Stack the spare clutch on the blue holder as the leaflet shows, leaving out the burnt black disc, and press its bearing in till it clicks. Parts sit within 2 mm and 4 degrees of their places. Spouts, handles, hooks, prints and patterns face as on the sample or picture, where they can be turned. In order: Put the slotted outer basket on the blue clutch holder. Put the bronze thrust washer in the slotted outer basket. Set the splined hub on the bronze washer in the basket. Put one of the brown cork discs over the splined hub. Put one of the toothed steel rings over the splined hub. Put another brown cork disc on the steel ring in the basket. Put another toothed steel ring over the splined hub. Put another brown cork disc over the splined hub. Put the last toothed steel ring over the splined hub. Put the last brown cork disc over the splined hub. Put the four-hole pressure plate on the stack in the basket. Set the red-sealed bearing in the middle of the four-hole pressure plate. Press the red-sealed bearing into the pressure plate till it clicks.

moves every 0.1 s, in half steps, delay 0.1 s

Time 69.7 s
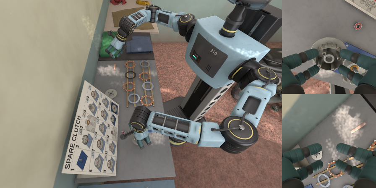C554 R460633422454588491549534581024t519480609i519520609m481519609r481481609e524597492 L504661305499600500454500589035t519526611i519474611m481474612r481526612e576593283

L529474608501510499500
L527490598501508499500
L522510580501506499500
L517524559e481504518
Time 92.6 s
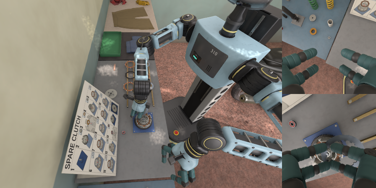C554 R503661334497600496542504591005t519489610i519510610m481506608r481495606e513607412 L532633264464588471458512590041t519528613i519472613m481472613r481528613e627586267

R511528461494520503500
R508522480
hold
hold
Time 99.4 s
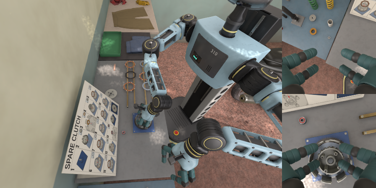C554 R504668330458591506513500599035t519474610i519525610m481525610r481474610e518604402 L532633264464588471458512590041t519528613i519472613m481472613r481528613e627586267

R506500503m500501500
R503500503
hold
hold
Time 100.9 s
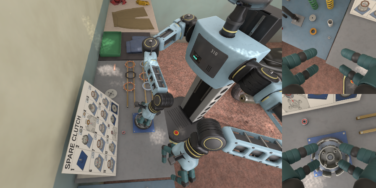C554 R505662330458591506514500599035t519474610i519525610m481526610r481474610e518602402 L532633264464588471458512590041t519528613i519472613m481472613r481528613e627586267

R500482503
hold
hold
R493498526496502499500t500504499i500496499m500496499r500504499e483510528
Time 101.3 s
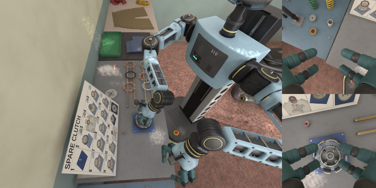C554 R505659330458591506514500599035t519474610i519525610m481526610r481474610e517600402 L532633264464588471458512590041t519528613i519472613m481472613r481528613e627586267

R484496553491504498500
R476494586484508496500t500504499i500496499
R468494606480510495500t500505500i500495500m500495500r500505500
R463496621478512494500t500505500i500495500m500495500r500505500
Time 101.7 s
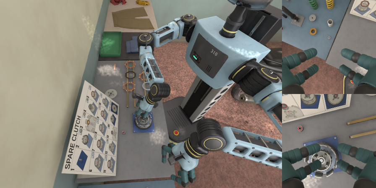C554 R502658340459591501517507598027t519479609i519521609m481522609r481478609e511601411 L532633264464588471458512590041t519528613i519472613m481472613r481528613e627586267

R462498628480512495500t500501500i500499500m500499500r500501500
R461502629479512497500t500503499i500495498m500495498r500505498
R462508628479512497500t500502499i500498499m500498499r500503499
R462520628479512497500t500504498i500494497m500494497r500506497
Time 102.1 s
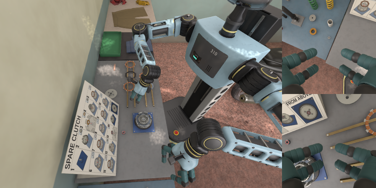C554 R495658362461592491524520595018t519483609i519517608m481517608r481483609e504602439 L532633264464588471458512590041t519528613i519472613m481472613r481528613e627586267

R463528623479512497500t500500501i500501501m500500501r500500501
R467538613480510498500
R472542596484510499500
R478540575487508499500i500501501
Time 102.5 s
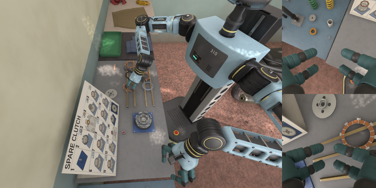C554 R488663383461590481531532590016t519484609i519516609m481516609r481484609e509603467 L532633264464588471458512590041t519528613i519472613m481472613r481528613e627586267

R484536553492506500500
R490522532
R498510514
hold
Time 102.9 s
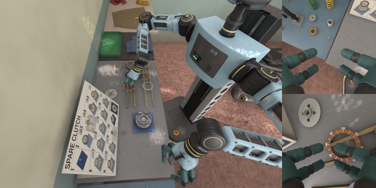C554 R485669392461589478534537587017t519484609i519517609m481517609r481484609e515604478 L532633264464588471458512590041t519528613i519472613m481472613r481528613e627586267

hold
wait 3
R501500499
hold
hold
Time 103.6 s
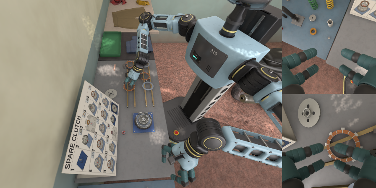C554 R485669392461589478534536587017t519484609i519517609m481517609r481484609e515604478 L532633264464588471458512590041t519528613i519472613m481472613r481528613e627586267

R501498501
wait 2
R500504500504500493500
R496510499509500481500
R493516496514498472500
R491520495518498468500
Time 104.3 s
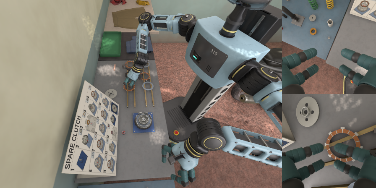C554 R485670392465591480535533588017t519483609i519517609m481517609r481484609e514604477 L532633264464588471458512590041t519528613i519472613m481472613r481528613e627586267

R491520495521498465500
R493520496521498465500e476500446
R493522496520498467500e479502446
R496524496517498469500e482504446
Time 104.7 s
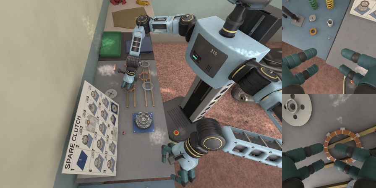C554 R484674391485599491539514591017t519483609i519517609m481517609r481483609e510605468 L532633264464588471458512590041t519528613i519472613m481472613r481528613e627586267

R497526497510498480500
R499526499505500491500
R501520501
hold
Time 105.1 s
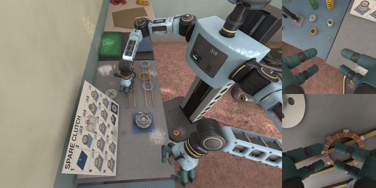C554 R483679390500600499539501592017t519483609i519517609m481517609r481483609e507606461 L532633264464588471458512590041t519528613i519472613m481472613r481528613e627586267

hold
hold
Rt500505500i500495500m500495500r500505500
hold
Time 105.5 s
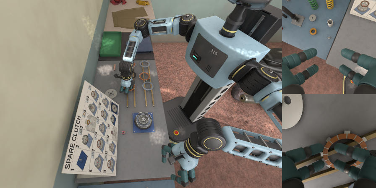C554 R483681390500600500539501592017t519484609i519517609m481517609r481484609e507606461 L532633264464588471458512590041t519528613i519472613m481472613r481528613e627586267

Rt500505500i500495500m500495500r500505500
Rt500505500i500495500m500495500r500505500
Rt500505500i500495500m500495500r500505500
Rt500500499i500500499m500495500r500505500
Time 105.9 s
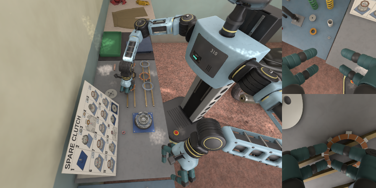C554 R483681390500600500539501592005t519490609i519511609m481511609r481490609e507606461 L532633264464588471458512590041t519528613i519472613m481472613r481528613e627586267

Rt500502498i500497497m500497497r500503497
Ri500496496m500497496r500503496
Ri500496497
hold
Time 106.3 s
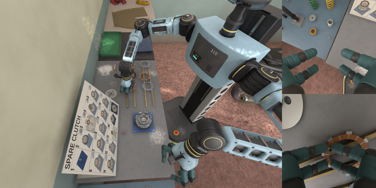C554 R483681390500600499539501592004t519490609i519511609m481510609r481490609e507606461 L532633264464588471458512590041t519528613i519472613m481472613r481528613e627586267

Rm500497498r500503498
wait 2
R501482499
R505464491499502501500
R511444473493504507500
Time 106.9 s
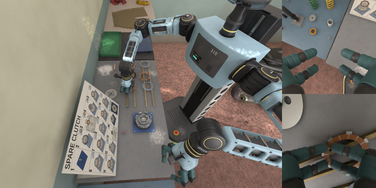C554 R483680390500600499539501592004t519490609i519511609m481510608r481490609e507606461 L532633264464588471458512590041t519528613i519472613m481472613r481528613e627586267

R519438452487508515500
R527444435480510522500
R530456425476510527500
R533466416470512527500
